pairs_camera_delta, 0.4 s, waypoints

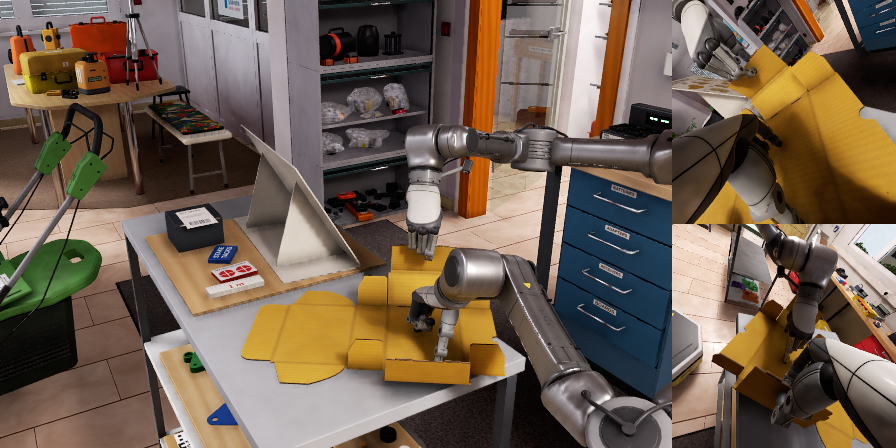R 190 67 1326, 3 86 51, -18 51 -84, 0, tips 18 40 121, 20 54 122, 7 49 68, -12 47 60. L 173 222 1199, -16 92 37, 24 40 -89, 72, tips 9 10 132, 17 -109 135, 7 -47 80, -11 -43 71. Base. Camera 692, -2 -92 -39

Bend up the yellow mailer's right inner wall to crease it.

R: position x=+3 y=-1 z=+28 rotation rx=-11.8 ry=-0.1 rz=+1.4 thumb thumb_x=+3 thumb_y=+27 thumb_z=-13 index index_x=+5 index_y=-22 index_z=-17 middle middle_x=+0 middle_y=+0 middle_z=+1 ring ring_x=+0 ring_y=+0 ring_z=+0 | L: position x=+0 y=+14 z=+4 rotation rx=+0.6 ry=+0.2 rz=-0.4 grip=-15 thumb thumb_x=+1 thumb_y=-4 thumb_z=+1 index index_x=+2 index_y=+11 index_z=+2 middle middle_x=+0 middle_y=+0 middle_z=-1 ring ring_x=+0 ring_y=+0 ring_z=+0 | base forward=+0 left=+0 turn_left=+0.0
